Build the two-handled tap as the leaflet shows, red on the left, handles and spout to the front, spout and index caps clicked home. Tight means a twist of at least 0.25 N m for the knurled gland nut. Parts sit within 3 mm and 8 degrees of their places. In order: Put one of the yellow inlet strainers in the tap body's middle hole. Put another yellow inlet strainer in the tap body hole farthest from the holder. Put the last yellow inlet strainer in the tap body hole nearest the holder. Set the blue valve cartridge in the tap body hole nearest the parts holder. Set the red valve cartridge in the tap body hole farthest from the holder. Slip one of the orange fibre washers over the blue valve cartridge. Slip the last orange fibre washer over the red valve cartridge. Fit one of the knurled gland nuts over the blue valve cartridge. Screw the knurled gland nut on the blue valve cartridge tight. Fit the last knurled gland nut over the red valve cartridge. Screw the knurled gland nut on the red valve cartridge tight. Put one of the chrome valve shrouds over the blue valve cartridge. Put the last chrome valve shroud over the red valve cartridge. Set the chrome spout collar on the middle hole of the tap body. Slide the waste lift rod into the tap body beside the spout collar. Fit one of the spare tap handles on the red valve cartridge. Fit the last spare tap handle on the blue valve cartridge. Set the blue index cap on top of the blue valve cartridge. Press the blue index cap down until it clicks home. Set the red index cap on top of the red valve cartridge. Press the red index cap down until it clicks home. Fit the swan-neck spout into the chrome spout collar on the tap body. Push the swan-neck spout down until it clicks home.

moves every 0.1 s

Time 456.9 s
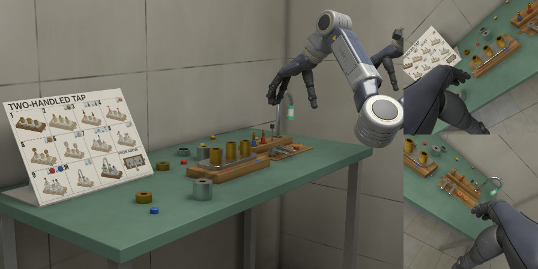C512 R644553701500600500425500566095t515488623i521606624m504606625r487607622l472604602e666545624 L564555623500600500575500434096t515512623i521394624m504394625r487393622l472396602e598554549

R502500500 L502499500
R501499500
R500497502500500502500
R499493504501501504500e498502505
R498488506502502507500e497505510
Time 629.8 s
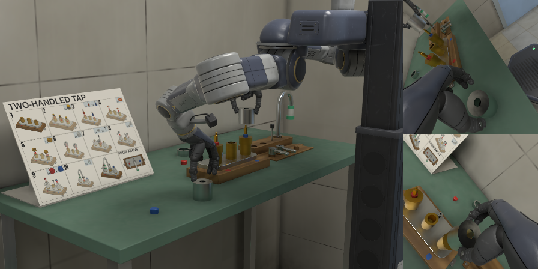C512 R537572700500600500406500535047t515515624i524578625m506577625r490542556l478542551e617527748 L501603617500600500442500418068t515495624i524412625m506412625r490460566l479461559e511529530

hold
R501506500501500499500
R500514500502500499500e495502500
R500521500e497506500
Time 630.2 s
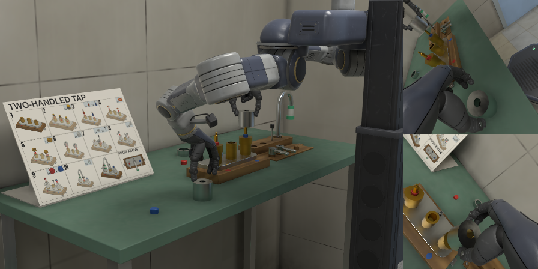C512 R537575700501600501406501535047t515515624i524578625m506577625r490542556l478542551e616528748 L501603617500600500442500418068t515495624i524412625m506412625r490460566l479461559e511529530

R500525500e500512500 Le499499500
R501527500e500516499
R502527500e501516499
R502522500e501512499
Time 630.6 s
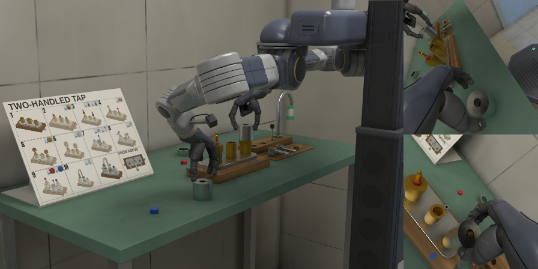C512 R537588700501600502406501535047t515515624i524578625m506577625r490542556l478542551e616534748 L501603617500600500442500418068t515495624i524412625m506412625r490460566l479461559e511529530

R501517499
R501511500
R501507500
R501506500
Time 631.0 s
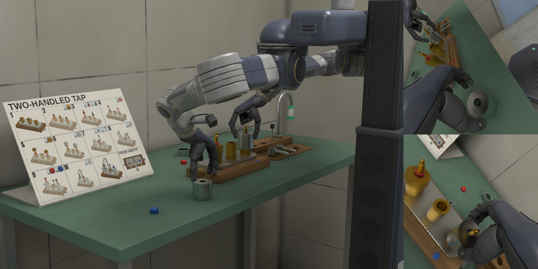C512 R537593700501600502406500535047t515515624i524578625m506577625r490542556l478542551e616537747 L501603617500600500442500418068t515495624i524412625m506412625r490460566l479461559e511529530

R501506499t500517497i499492499m500491498r500501500
Rt500506500i500497500m500497500
R501500500t500499500i500501500m500501500r500499500
Rt500498500i500502500m500502500r500499500
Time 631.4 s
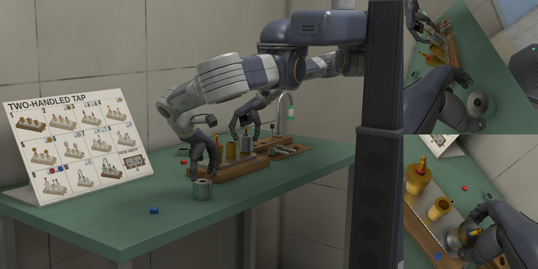C512 R537595700501600501406500535050t515513625i525579626m506578626r490542556l478542551e616539747 L501603617500600500442500418068t515495624i524412625m506412625r490460566l479461559e511529530

Rt500497500i500504500m500503500
Rt500496500i500504500m500504500
Ri500504500m500505500r500499502l500498504
Rt500499500i499502500r500499506l500499503
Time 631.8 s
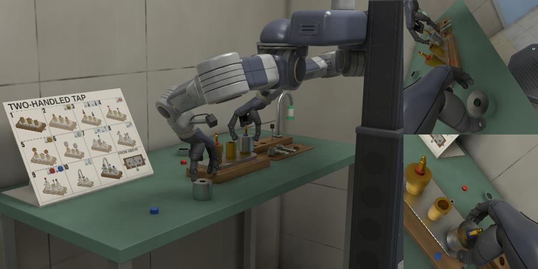C512 R537595700501600501406500535057t515510625i525583626m506582626r490542556l478542551e616539747 L501603617500600500442500418068t515495624i524412625m506412625r490460566l479461559e511529530

Rl501498506
Rl500499502
Rr500500502l501498503
Rr500500502l501499503
hold
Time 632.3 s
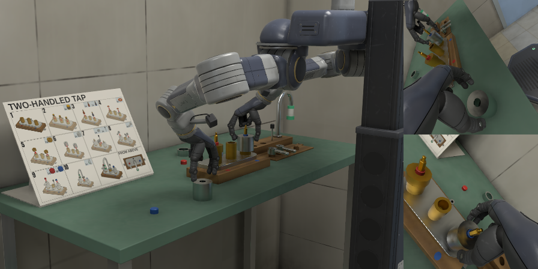C512 R537595700501600502406500535059t515510625i524583626m506584626r490541563l479539557e616539747 L501603617500600500442500418068t515495624i524412625m506412625r490460566l479461559e511529530

Rr500500502
Rr500500502l500500501
R501500500
Rr500500502
R501500500
R501500500
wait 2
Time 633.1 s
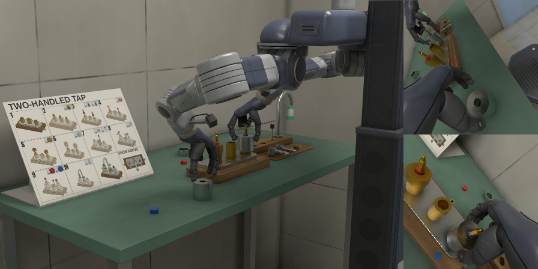C512 R537595700501600502406500535059t515510625i524583626m506584626r490541566l479539559e616539747 L501603617500600500442500418068t515495624i524412625m506412625r490460566l479461559e511529530

R501489500 L500506501
R501479499 L499513501t500496500i500504500m500504500
R501473499 L500516501t500495500i500505500m500505500
R501472499e498482501 L501515500m500505500
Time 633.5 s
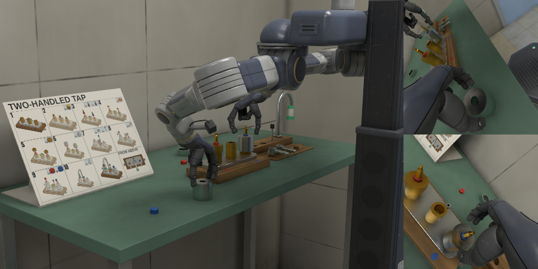C512 R537588700501600502406500535059t515510625i524583626m506584626r490541566l479539559e616535748 L501608617500600500442500418063t515492624i524415625m506415625r490460566l479461559e510532530

R501474499e498480501 L501508500t500496500i500505500m500505500
R501478500e499486501 Lt500496500i500505500m500505500
R502487500 Lt500496500i500505500m500505500
Lt500496500i500505500m500505500
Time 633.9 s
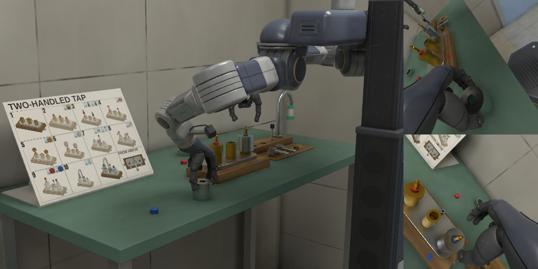C512 R537579700501600502406500535059t515510625i524584626m506584626r490541566l479539559e616529748 L501610617500600500442500418052t515488624i524420625m506421625r490460566l479461559e510533531

L501500500t500496500i500505500m500505500
L501500500499500500500i500501500m500502500
Lt501488499i500504500m500504499r500500498l500499498
Lt501479497i499508499m500508498r500500497l501500497
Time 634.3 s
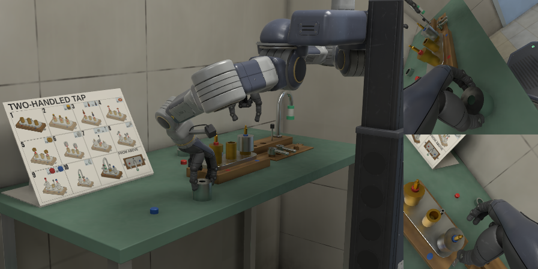C512 R537579700501600502406500535059t515510625i524584626m506584626r490541566l479539559e616529748 L501610617500600499442500418050t515488625i524422626m506422626r490460566l479461559e509533531

Lt501477496i499510498m500509497
Lt501477496i499512498m500512497r500500497l501499497
Lr500500497l501499497e502506499
Lt502477496e507518497
